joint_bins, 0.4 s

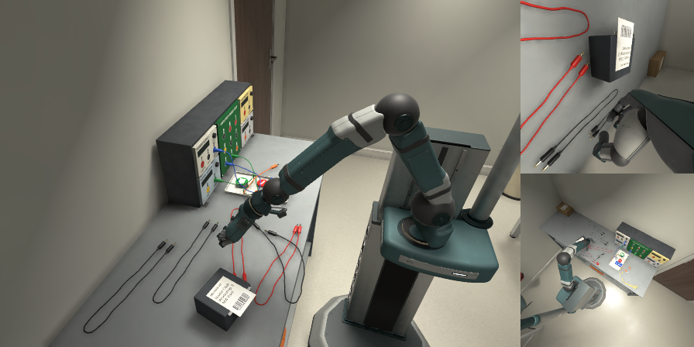R joints 70 25 110 -1 -83, 237 -580 130, -38 -69 -61, 92 -20 -35, 11, tips 17 28 106, 17 66 108, 7 43 75. Torso joints 620. Base. Camera 878 -250 857, -77 -26 -58, -32 95 0

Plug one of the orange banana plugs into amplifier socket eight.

128 128 128 128 128 29 128 128 128 128 128 128 128 128 128 128 128 128 106
